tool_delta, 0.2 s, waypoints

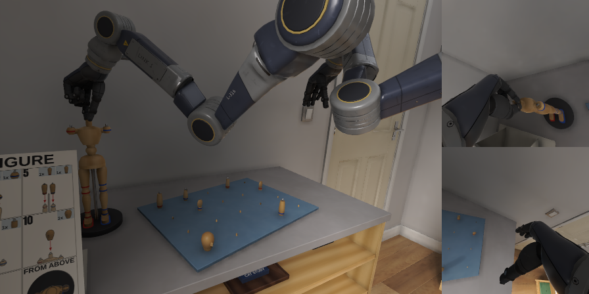R 325 26 834, 0 100 0, -19 0 98, 96, tips 15 -12 123, 21 106 124, 4 106 125, -13 107 122, -28 104 102. L -350 75 641, -9 99 -10, 84 3 -54, 0, tips 15 -39 124, 16 -55 125, 7 -44 69, -10 -40 61, -21 -39 55. Base. Camera 394, 1 22 97, 100 -4 0

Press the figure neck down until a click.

R501501500 L501501506498500501500t501496499i500502499m500500500r500500500l500500499 B500500500
